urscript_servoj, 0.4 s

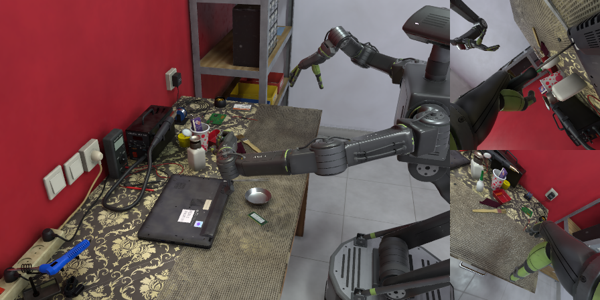R joints 79 56 -51 125 68 -101 58, 438 -226 219, 0 0 -100, 100 0 0, 96, tips 15 -12 123, 21 106 124, 4 106 125, -13 107 122, -28 104 102. L joints 87 36 -110 45 17 60 -16, 703 194 151, 86 -50 -9, 50 86 5, 0, tips 34 -50 116, 21 -41 64, 5 -40 64, -10 -36 60, -23 -37 55. Torso joints 289. Camera 285 1382 880, 26 -82 -52, -96 -29 -2
servoj([1.3822, 0.9838, -0.8825, 2.1850, 1.1904, -1.7688, 1.0074]) # right
rq_move(0) # right
set_thumb([0.015, -0.012, 0.123]) # right
set_index([0.021, 0.106, 0.124]) # right
set_middle([0.004, 0.106, 0.125]) # right
set_ring([-0.013, 0.107, 0.122]) # right
set_little([-0.028, 0.104, 0.102]) # right
servoj([1.5127, 0.6337, -1.9234, 0.7768, 0.3022, 1.0506, -0.2725]) # left
rq_move(255) # left
set_thumb([0.034, -0.050, 0.116]) # left
set_index([0.021, -0.041, 0.064]) # left
set_middle([0.005, -0.040, 0.064]) # left
set_ring([-0.010, -0.036, 0.060]) # left
set_little([-0.023, -0.037, 0.055]) # left
set_torso([0.289])

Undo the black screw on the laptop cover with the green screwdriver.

servoj([1.3822, 0.9818, -0.8835, 2.1819, 1.1893, -1.7686, 1.0059]) # right
servoj([1.5030, 0.7505, -1.8655, 1.0377, 0.3514, 0.7119, -0.3531]) # left
set_thumb([0.034, -0.051, 0.116]) # left
set_index([0.021, -0.043, 0.061]) # left
set_middle([0.006, -0.040, 0.062]) # left
set_ring([-0.010, -0.040, 0.056]) # left
set_little([-0.022, -0.039, 0.051]) # left
